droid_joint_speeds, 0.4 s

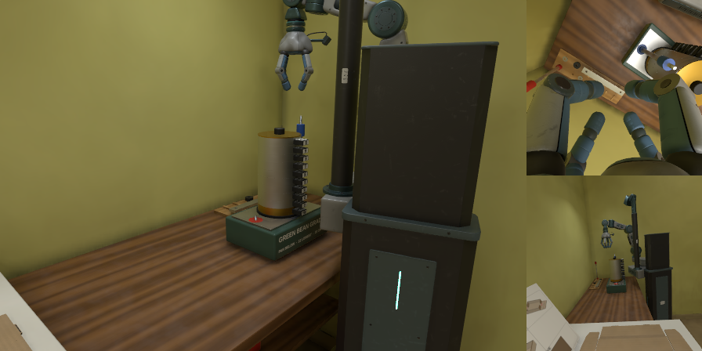R joints -18 -71 8 71 2 100 -66, 225 401 448, -1 0 -100, -89 46 0, 44, tips 0 -31 157, 32 0 158, 0 32 158, -32 0 157. Torso joints 578. Base. Camera -922 -41 478, 87 42 -26, 43 -90 0

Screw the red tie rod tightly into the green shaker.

[-0.12, 0.65, 0.56, -0.48, -0.01, -0.08, 0.00, 0.73, 0.000, 0.000, 0.000, 0.000, 0.000, 0.000, 0.000, 0.000, 0.000, 0.000, 0.000, 0.000, 0.000, 0.000, 0.000, 0.000]
